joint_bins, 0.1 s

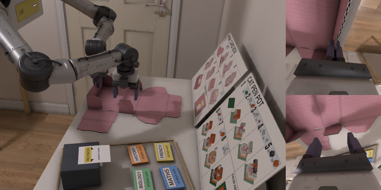R joints 54 36 -63 87 61 -92 -43, 561 -227 894, 0 0 -100, 100 -6 0, 74. L joints 61 7 -93 94 60 -85 -4, 402 -72 849, 1 -1 -100, -100 6 -1, 3. Torso joints 470. Base. Camera 728 -1199 1473, -9 86 -51, 99 12 3

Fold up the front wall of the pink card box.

124 126 126 123 125 134 126 201 128 128 128 128 128 128 128 9 128 128 128 128
